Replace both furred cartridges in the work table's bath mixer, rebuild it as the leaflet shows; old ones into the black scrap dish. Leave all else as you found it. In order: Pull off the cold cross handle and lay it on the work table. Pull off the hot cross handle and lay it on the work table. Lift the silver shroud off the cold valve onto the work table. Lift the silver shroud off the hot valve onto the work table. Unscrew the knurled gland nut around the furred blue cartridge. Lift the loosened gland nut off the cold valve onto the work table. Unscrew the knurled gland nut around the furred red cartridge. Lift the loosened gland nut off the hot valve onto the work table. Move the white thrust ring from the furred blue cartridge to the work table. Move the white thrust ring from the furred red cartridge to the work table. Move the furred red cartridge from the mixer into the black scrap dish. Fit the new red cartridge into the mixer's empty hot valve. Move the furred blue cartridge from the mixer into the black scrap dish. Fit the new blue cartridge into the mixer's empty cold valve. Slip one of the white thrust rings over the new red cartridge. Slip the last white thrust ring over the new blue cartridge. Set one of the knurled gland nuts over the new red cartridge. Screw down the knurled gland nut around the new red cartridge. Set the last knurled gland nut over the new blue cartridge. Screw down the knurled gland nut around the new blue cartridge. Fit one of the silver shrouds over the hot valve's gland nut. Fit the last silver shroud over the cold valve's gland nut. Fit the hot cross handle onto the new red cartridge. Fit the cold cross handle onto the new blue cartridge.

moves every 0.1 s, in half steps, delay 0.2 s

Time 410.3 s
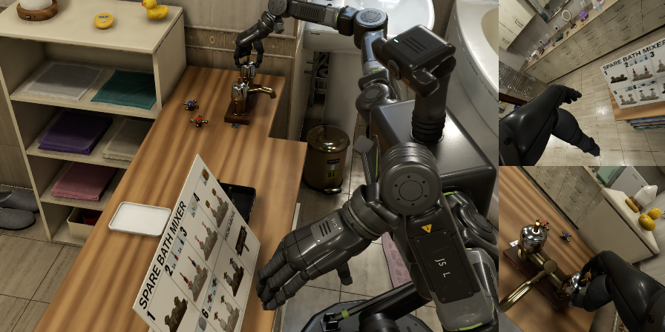C539 R500732660500600500400500495029t515517624i514575625m506545563r490543556l478542550e587680620 L517658373500600500599500515096t515512623i521394624m504394625r487393622l472396602e579673352

hold
R499498498
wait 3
Rt500514498i502487498
Rt500505499i501495499
Rt500499500i500501500
Rt500499500
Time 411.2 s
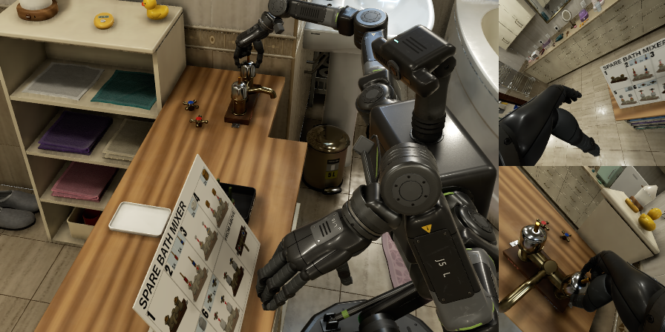C539 R500732660500600500400500495029t515516624i515575625m506545563r490543556l478542550e587680620 L517658373500600500599500515096t515512623i521394624m504394625r487393622l472396602e579673352

Rt500499500i500502500
Rt500498500i500502500
Rt500495500i500505500m500500501r500500501l500500501
Rt500495500i500506500m500499505r500500503l500499503
Rt500497500m500500506r501497505l501497504
Rm500499504r500498506l500499504
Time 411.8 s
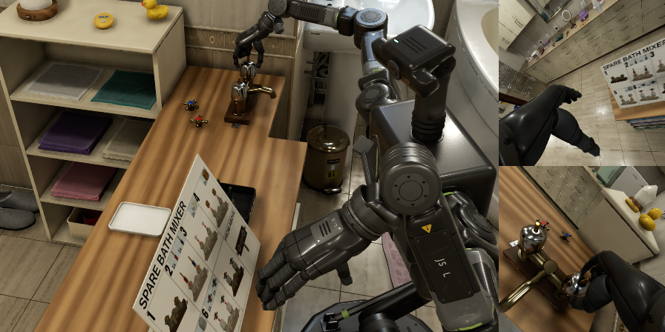C539 R500732660500600500400500495037t515511624i514581625m506545564r490542556l478542551e587680620 L517658373500600500599500515096t515512623i521394624m504394625r487393622l472396602e579673352

Rm500498506r500499503l500500502
Rm500499508r500500502l500500502
Rm500500507r500500502
R501488497m500501504l501500502
